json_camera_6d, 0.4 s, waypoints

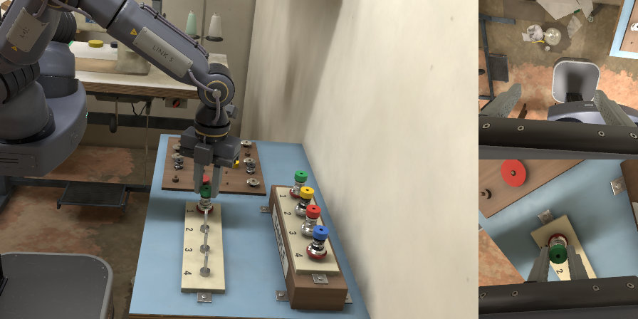R -67 60 1033, -10 88 46, 94 24 -24, 25. L -235 -403 1440, -11 88 46, 9 47 -88, 110. Base. Camera 1451, 11 -88 -46
{"right": {"position": [-0.067, 0.060, 1.033], "rotation": [0.324, -0.405, 0.855, 0.940, 0.236, -0.245], "gripper": 0.025}, "left": {"position": [-0.235, -0.403, 1.440], "rotation": [0.990, 0.056, 0.126, 0.086, 0.467, -0.880], "gripper": 0.110}, "base": [0.000, 0.000, 0.000]}

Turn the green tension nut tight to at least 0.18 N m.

{"right": {"position": [-0.067, 0.060, 1.032], "rotation": [0.937, -0.067, 0.344, 0.334, 0.463, -0.821], "gripper": 0.016}, "left": {"position": [-0.235, -0.403, 1.440], "rotation": [0.990, 0.055, 0.126, 0.086, 0.467, -0.880], "gripper": 0.110}, "base": [0.000, 0.000, 0.000]}
